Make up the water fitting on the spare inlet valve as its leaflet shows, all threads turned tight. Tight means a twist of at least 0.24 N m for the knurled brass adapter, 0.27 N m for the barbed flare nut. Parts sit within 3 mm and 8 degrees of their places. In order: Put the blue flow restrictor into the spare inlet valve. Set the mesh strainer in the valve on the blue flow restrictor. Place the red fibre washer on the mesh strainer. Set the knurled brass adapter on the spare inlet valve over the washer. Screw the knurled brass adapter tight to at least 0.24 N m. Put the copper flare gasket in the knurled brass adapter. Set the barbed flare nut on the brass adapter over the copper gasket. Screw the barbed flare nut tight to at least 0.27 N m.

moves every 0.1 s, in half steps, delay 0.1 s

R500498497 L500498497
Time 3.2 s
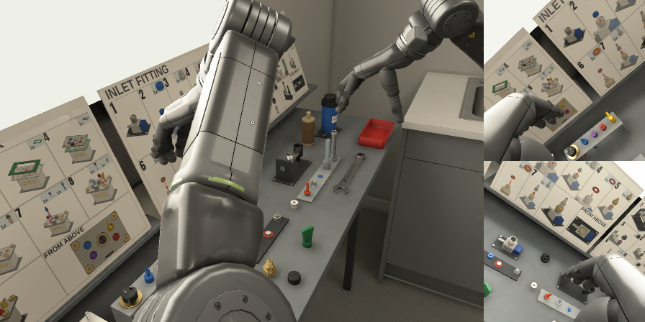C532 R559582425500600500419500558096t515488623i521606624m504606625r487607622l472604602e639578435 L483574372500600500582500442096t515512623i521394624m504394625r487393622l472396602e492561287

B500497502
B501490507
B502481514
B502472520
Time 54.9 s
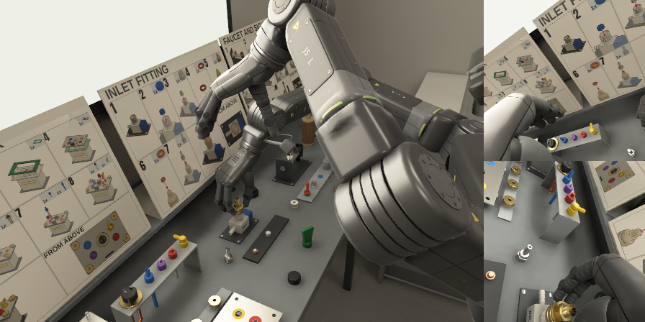C532 R489643435500600500417500445025t515526625i524566626m507568626r490540566l479539559e569594500 L496574398500600500597500477096t515512623i521394624m504394625r487393622l472396602e536561323

R503500500500528500500t501513496i499495498m499494498r500500498l500500498
R503500500501548501500t502519494i499492497m499491497r500500497
R503498500501570501500t502513497i499494498m500493498r500500497l501500497
R503498500500588500500t501512497i499493498r500500497e481462463
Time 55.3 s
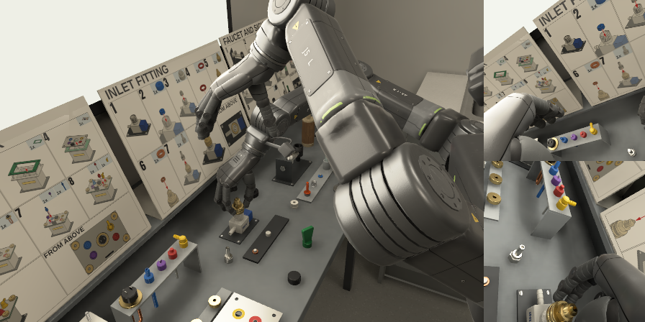C532 R490643434500600500406500466023t515529624i524565626m506567626r490540564l479539557e569589498 L496574398500600500597500477096t515512623i521394624m504394625r487393622l472396602e536561323

R501498499500602500500r500500497l501501498
R500498500500614500500t501513497i498492498m500492497r500500497l500500498
R501498501500620500500t501514496i498491498r500500497l500500498
R501498501500624500500l500500498
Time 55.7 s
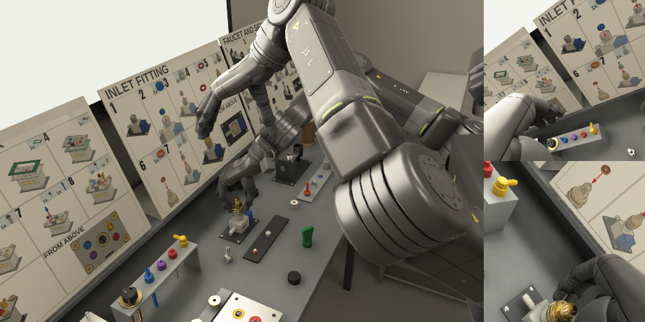C532 R489643434500600500406500535023t515528624i524565626m506567625r490540560l479540554e562582485 L496574398500600500597500477096t515512623i521394624m504394625r487393622l472396602e536561323

R504498502501624499500r500501498l500501498
R504498502501622499500r500501498l500501498
R504496502501622499500
R507498502501624499500t500517495i498491497m500492497r500501499l500501499e460524400
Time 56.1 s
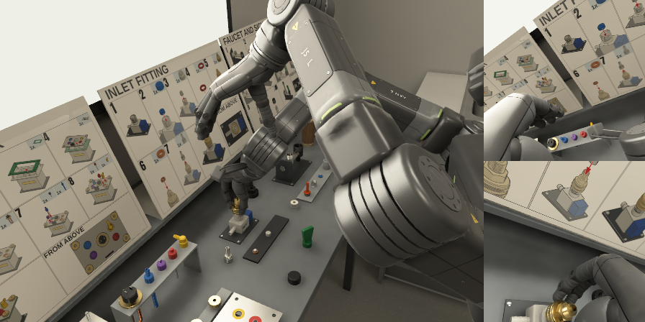C532 R489643434500600500463500593023t516528624i524565626m506567625r490541557l478541552e552583465 L495574398500600500597500477096t515512623i521394624m504394625r487393622l472396602e536561323

R507496502500620500500m500491497
R507498502501614499500r499501499e473530407 Le500500500
R508496500500580500500r499501499e483518430
R507496499500538500500
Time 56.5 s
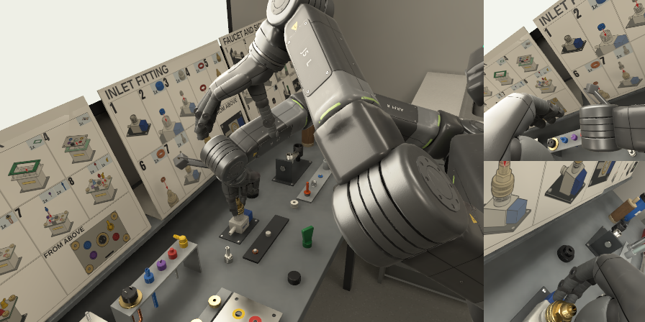C532 R489643435500600500541500591023t516528624i524565625m507566625r490542556l478542551e546587448 L495574398500600500597500477096t515512623i521394624m504394625r487393622l472396602e537561323

R507496499
hold
hold
R506496500500500500500
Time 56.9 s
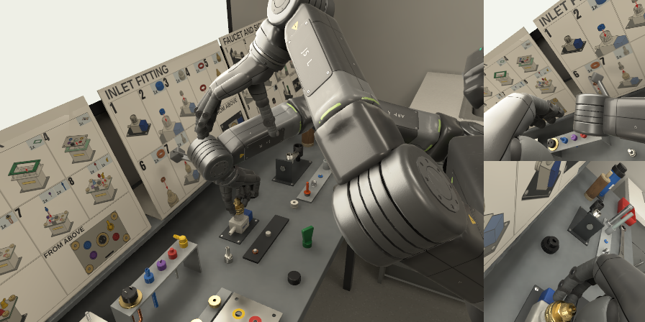C532 R489643435500600500549500587023t516528624i524565625m507566625r490542556l478542551e546588447 L495574398500600500597500477096t515512623i521394624m504394625r487393622l472396602e537561324

hold
hold
hold
R506498500499474499500t499513497i499494498m499495498r500501500e504498521
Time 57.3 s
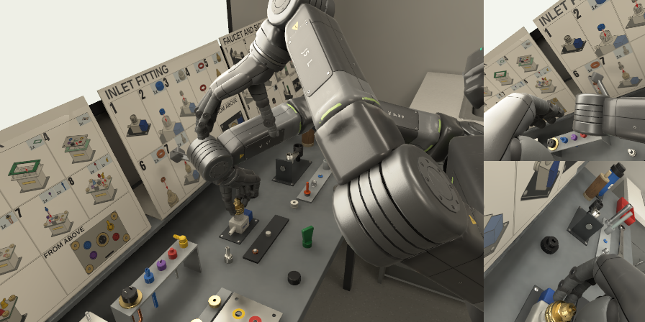C532 R489643435500600501550499587023t516528624i524565625m507566625r490542556l478542551e546588447 L495574398500600500597500477096t515512623i521394624m504394625r487393622l472396602e537562323

R507496499499448499500t500504499i500498499m500498499r500501500e506494544
R507496499497416500500t500499500i500501500m500501500r500499500
R506496500499394501500t499499500i500501500m501502500r500499500
R503496500499380501500t498498500i499501500m500502500
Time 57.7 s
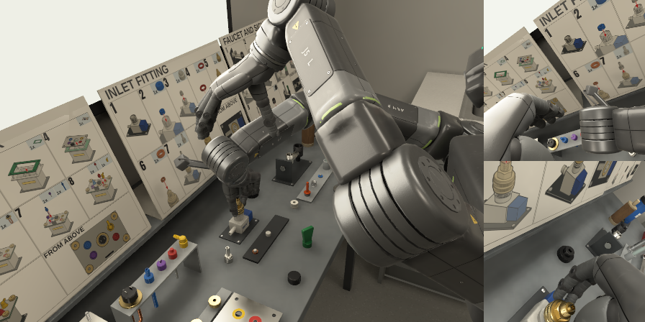C532 R490643434500600500503500600027t517526625i525568626m507568625r490542556l478542551e549583458 L496574398500600500597500477096t515512623i521394624m504394625r487393622l472396602e537561323

R501498501499378499500t499498500i500501500m500503500
R500498500499378499500t499496500i500503500m500503500
R501498499499380501500t500497500
R503498500499382501500t500498500r500500502l500499501
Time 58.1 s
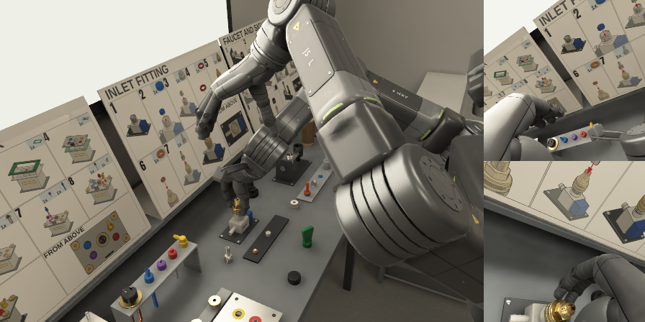C532 R489643434501600500428500569033t516523625i524571626m507571625r490542556l478542551e558580477 L495574398500600500597500477096t515512623i521394624m504394625r487393622l472396602e537562324

R504496502499382501500t499500500r500500504l501498503
R503496500500384500500i499500500r500499503l501498506
R503498500500386500500m499500500r500499506
R503498500497396500500l500500502
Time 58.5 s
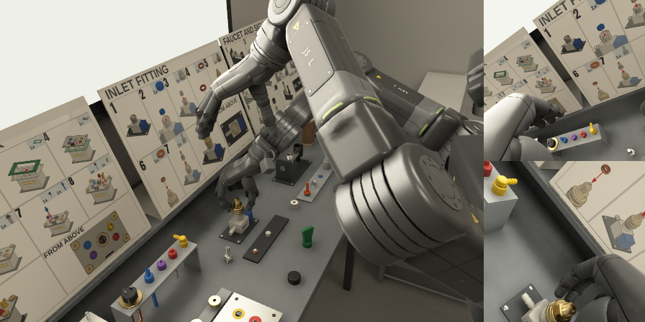C532 R490643434501600501400501497034t515523625i524571626m507571625r490541561l479539556e567586494 L496574398500600500597500477096t515512623i521394624m504394625r487393622l472396602e537561324

R501498501497402500500i500499500r500500504l500500502
R500498500497416500500r500500502
R500498500499448501500r500500502l500500502
R500498500
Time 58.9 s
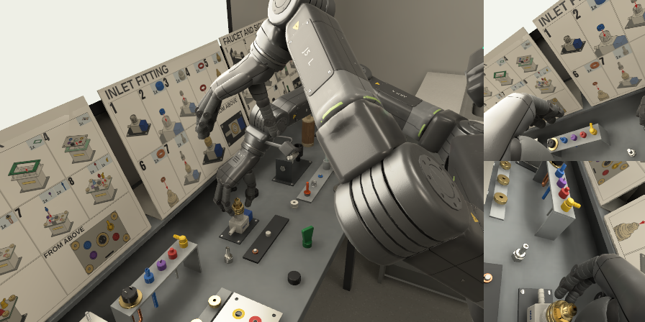C532 R490643435500600500417500445033t515523625i524571626m506571625r490540565l478539559e569595500 L495574398500600500597500477096t515512623i521394624m504394625r487393622l472396602e537561324

hold
hold
R503498497t500502500i500498500m500499500
R503498497500502500500t500506500i500494500m500495500
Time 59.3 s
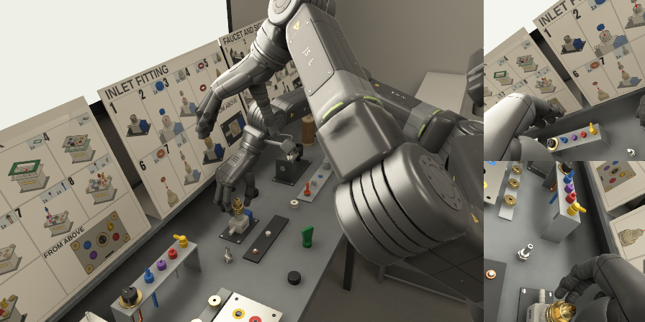C532 R490643435500600500417500444032t515523625i524570626m506571625r490540566l478539559e569595500 L496574398500600500597500477096t515512623i521394624m504394625r487393622l472396602e537561324

R503498497500504500500i500494500
R501498499500508500500t500506500i500494500m500495500
R501498499500520500500t500504499i500497499m500498499l501500500
R501498499500536500500t501510497i499495498m500496498r500500498l501500499
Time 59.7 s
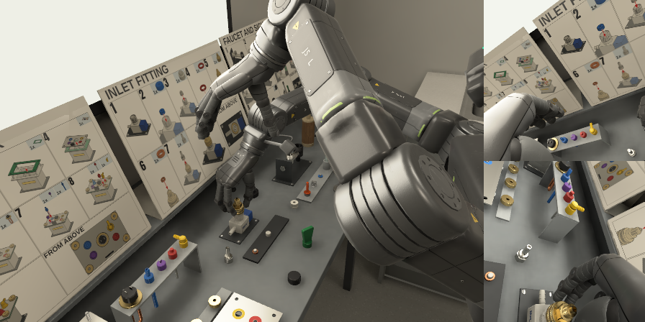C532 R490643434500600500414500449025t515527625i524565626m506568626r490540566l478539559e569594500 L496574398500600500597500477096t515512623i521394624m504394625r487393622l472396602e537561324

R501498499500560500500t502517495i499492497m500493497r500500497l501500497
R503498500501580499500t503518495m500491497r500500497
R503498500503596500500i498491498r500500497l501500497
R501498499501610501500r500500497
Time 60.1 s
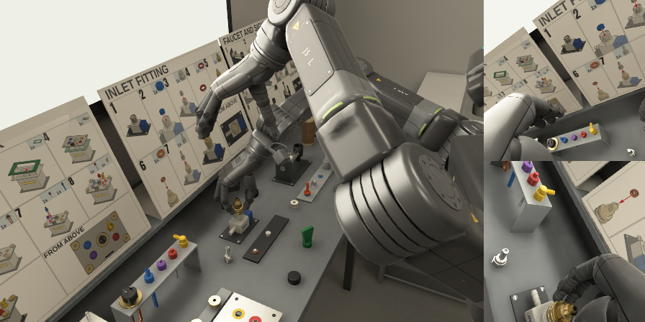C532 R490643434501600500400501496023t515529624i524565625m507568625r490540563l479539556e567587495 L496574398500600500597500477096t515512623i521394624m504394625r487393622l472396602e537561324

R503496500501618501500i498490497m499490497r500500497l500500498
R503496500500622500500t501516495r500500497l500500498
R503498500500624500500
R504496502500622500500r500501497l500501498
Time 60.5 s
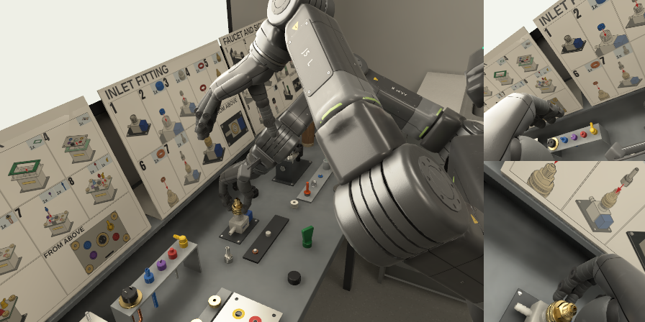C532 R489643434500600500429500570022t516529624i524565626m506567625r490540559l479540553e557582478 L495574398500600500597500477096t515512623i521394624m504394625r487393622l472396602e537561324

R506496500500624500500
R506496500501622499500e457522400
R506498500501620499500m500491497r500501499l500501499e464526401
R507498499500618500500e469532406
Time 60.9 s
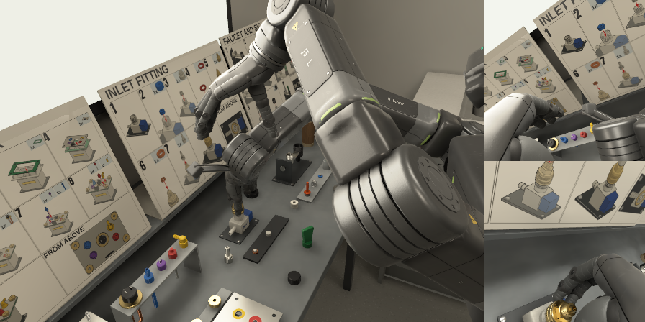C532 R489643434500600501504499600023t516528624i524565625m506567625r490541557l478541552e549585458 L495574398500600500597500477096t515512623i521394624m504394625r487393622l472396602e537562324

R507496499500600500500e478524413
R507496499499560499500t499517495m500492497r499501499
hold
hold
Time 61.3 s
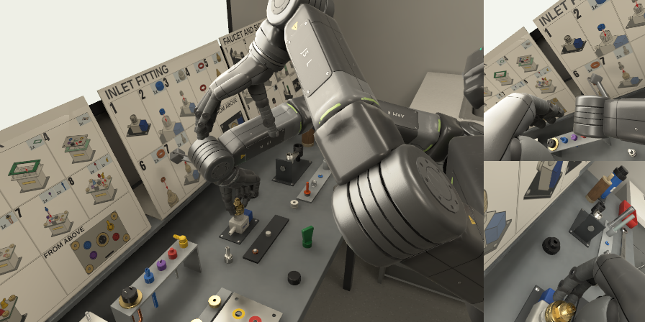C532 R489643435500600501549499587023t517528624i524565625m506567625r490542556l478541551e546588447 L495574398500600500597500477096t515512623i521394624m504394625r487393622l472396602e537562324

hold
R504498502500500500500
hold
hold
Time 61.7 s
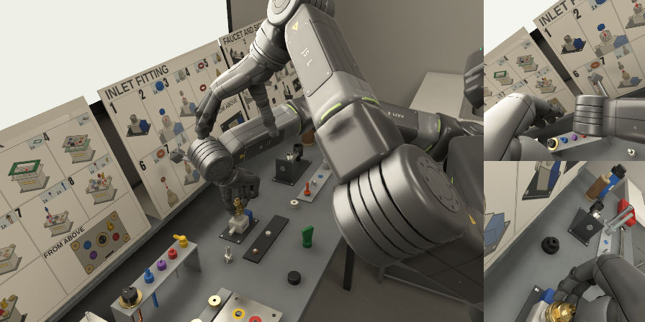C532 R489643435500600502549499587023t516528624i524565625m506567625r490542556l478541551e546588447 L495574398500600500597500477096t515512623i521394624m504394625r487393622l472396602e537562323

R506496500
Rt498517495i499492498
R507496499497484500500t499508498i499496499m500496499
R509496497496462498500t501500500i499500500m500501500e505496537
R507496499496432498500t500499500i500501500e514484558
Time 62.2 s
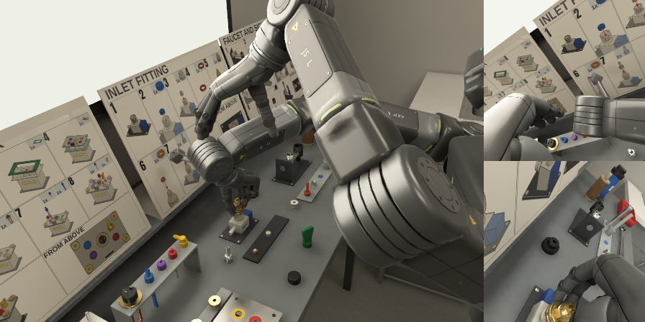C532 R489643435500600501544499590024t517527625i524565626m507567626r490542556l478541551e547587450 L495574398500600500597500477096t515512623i521394624m504394625r487393622l472396602e537561324

R504498499497404500500t499499500i500501500m500502500
R503498500497386500500t499498500i500501500m500503500
R503498500499378499500t499497500i500502500m500504500
R501498499499378499500t499497500i500502499m500502500e540490600
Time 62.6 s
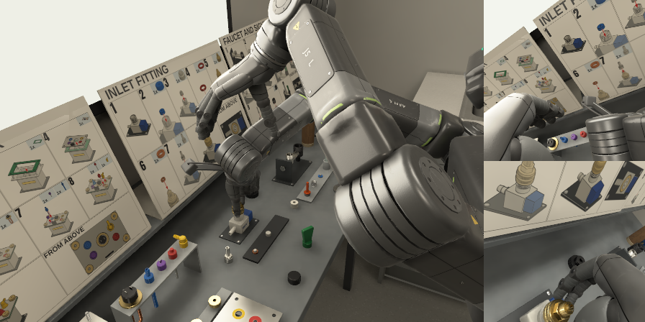C532 R490643434500600500480500598029t517525625i524569626m507570625r490542556l478541551e553581465 L496574398500600500597500477096t515512623i521394624m504394625r487393622l472396602e537562324

R501498499500380500500
R503498500499382501500
R503498500499382501500r500499502l500499502
R503498500499384499500t499500500r500499504l501497503
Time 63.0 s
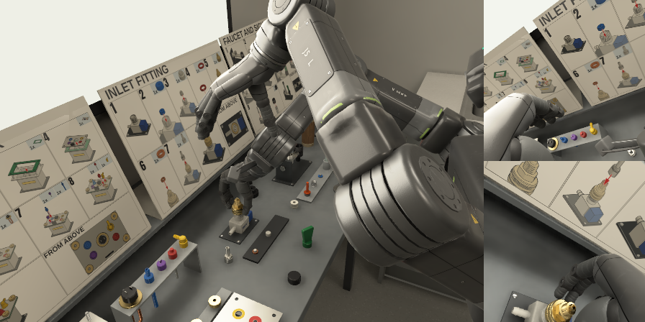C532 R490643434500600500414500551033t516523625i524570625m507571625r490542556l478541551e562583485 L495574398500600500597500477096t515512623i521394624m504394625r487393622l472396602e537562324

R503498500499386499500l501498505
R501498501497394500500r500499506l500500503
R501498501499402501500l500500503
R500498500499408501500r500500502
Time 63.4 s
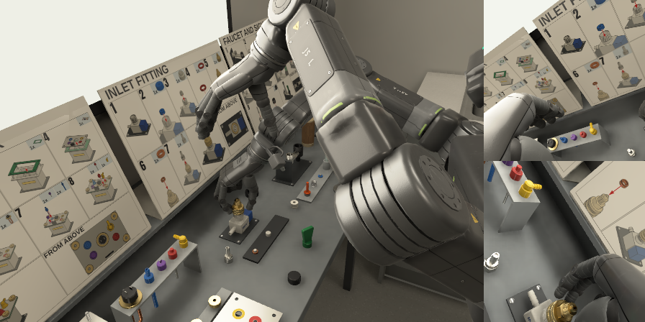C532 R490643434501600501403501478033t516523625i524570625m507571626r490540562l478539556e568591498 L496574398500600500597500477096t515512623i521394624m504394625r487393622l472396602e537562324

R500498500499436501500r500500502l501500502
R500498500499470501500l501500502
Rr500500502
hold
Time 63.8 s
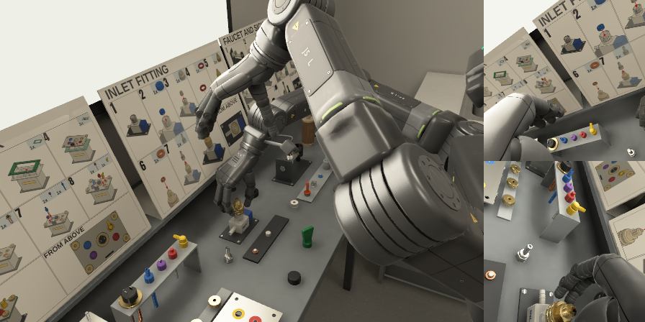C532 R490643434500600500417500444033t516523625i524570625m507571626r490540565l479539559e568596500 L495574398500600500597500477096t515512623i521394624m504394625r487393622l472396602e537562324

hold
R501500499t499506500i499496501m500495500
R500502500500502500500
R501502499500504500500t500506500i500495500m500494500
